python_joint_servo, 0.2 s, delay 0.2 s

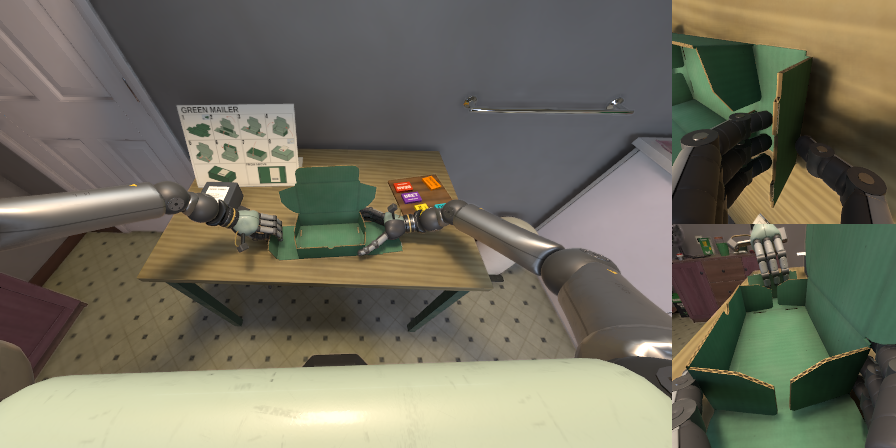R joints 47 42 -70 70 -41 46 115, 555 -93 838, 2 96 -26, 100 -2 -1, 126, tips 0 -82 141, 23 81 143, 0 73 145, -23 71 145. L joints 87 56 -117 98 -28 16 48, 549 191 839, 16 -60 -78, -3 79 -61, 21, tips 0 20 145, 23 -19 146, 0 -19 146, -23 -18 146. Torso joints 741. Base. Camera 129 -2 1459, 59 -2 -80, -3 -100 0
right.servo_j([0.817, 0.740, -1.223, 1.224, -0.720, 0.810, 2.007])
right.gripper.move(0.126)
right.move_thumb(0.000, -0.082, 0.141)
right.move_index(0.023, 0.081, 0.143)
right.move_middle(0.000, 0.073, 0.145)
right.move_ring(-0.023, 0.071, 0.145)
left.servo_j([1.514, 0.980, -2.045, 1.709, -0.497, 0.276, 0.841])
left.gripper.move(0.021)
left.move_thumb(0.000, 0.020, 0.145)
left.move_index(0.023, -0.019, 0.146)
left.move_middle(0.000, -0.019, 0.146)
left.move_ring(-0.023, -0.018, 0.146)
torso.move(0.741)
base.move(0.000, 0.000, 0.000)

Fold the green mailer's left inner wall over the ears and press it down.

right.servo_j([0.813, 0.741, -1.220, 1.227, -0.717, 0.807, 2.007])
right.gripper.move(0.122)
right.move_thumb(0.000, -0.077, 0.144)
right.move_middle(0.000, 0.069, 0.147)
right.move_ring(-0.023, 0.067, 0.147)
left.servo_j([1.516, 0.985, -2.046, 1.701, -0.500, 0.287, 0.834])
left.gripper.move(0.008)
left.move_thumb(0.000, 0.012, 0.145)
left.move_index(0.023, -0.013, 0.146)
left.move_middle(0.000, -0.013, 0.146)
left.move_ring(-0.023, -0.010, 0.146)
